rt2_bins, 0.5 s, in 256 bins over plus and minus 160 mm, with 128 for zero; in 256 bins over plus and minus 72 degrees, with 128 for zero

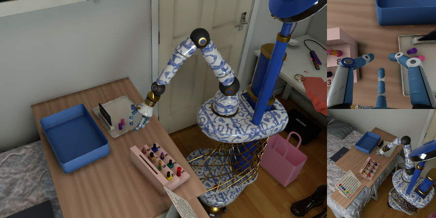R 585 -8 113, 54 15 -83, -19 -94 -29, 39, tips 0 -28 147, 24 13 146, -24 14 147. Base. Camera 796 1110 1326, -22 -69 -69, -95 30 2

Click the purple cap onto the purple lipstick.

0 162 54 115 124 139 121 184 128 128 128 128 128 128 128 128 128 128 128 128
